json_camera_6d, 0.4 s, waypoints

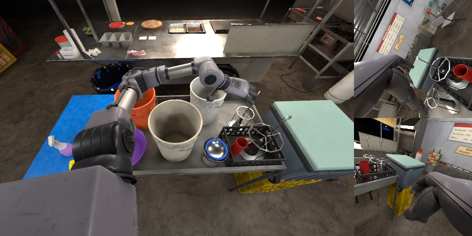R 376 525 349, -4 18 98, 85 -51 13, 44, tips 15 17 124, 23 76 125, 5 76 125, -13 76 122, -34 77 109. L 292 -85 617, 42 28 87, -88 -13 46, 96, tips 15 12 123, 26 -105 124, 5 -106 125, -16 -106 122, -40 -102 103. Base. Head 79 54. Camera 893, 0 -58 -81
{"right": {"position": [0.376, 0.525, 0.349], "rotation": [-0.522, -0.843, 0.132, 0.852, -0.508, 0.125], "gripper": 0.044, "thumb": [0.015, 0.017, 0.124], "index": [0.023, 0.076, 0.125], "middle": [0.005, 0.076, 0.125], "ring": [-0.013, 0.076, 0.122], "little": [-0.034, 0.077, 0.109]}, "left": {"position": [0.292, -0.085, 0.617], "rotation": [-0.243, 0.951, -0.191, -0.877, -0.130, 0.463], "gripper": 0.096, "thumb": [0.015, 0.012, 0.123], "index": [0.026, -0.105, 0.124], "middle": [0.005, -0.106, 0.125], "ring": [-0.016, -0.106, 0.122], "little": [-0.040, -0.102, 0.103]}, "base": [0.000, 0.000, 0.000], "head": [1.374, 0.948]}

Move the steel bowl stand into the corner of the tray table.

{"right": {"position": [0.376, 0.525, 0.349], "rotation": [-0.522, -0.843, 0.131, 0.852, -0.508, 0.124], "gripper": 0.044, "thumb": [0.015, 0.017, 0.124], "index": [0.023, 0.076, 0.125], "middle": [0.005, 0.076, 0.125], "ring": [-0.014, 0.076, 0.122], "little": [-0.034, 0.077, 0.109]}, "left": {"position": [0.292, -0.085, 0.618], "rotation": [-0.243, 0.951, -0.191, -0.877, -0.131, 0.462], "gripper": 0.096, "thumb": [0.015, 0.012, 0.123], "index": [0.026, -0.105, 0.124], "middle": [0.005, -0.106, 0.125], "ring": [-0.016, -0.106, 0.122], "little": [-0.040, -0.102, 0.103]}, "base": [0.002, -0.015, 0.203], "head": [1.374, 0.948]}
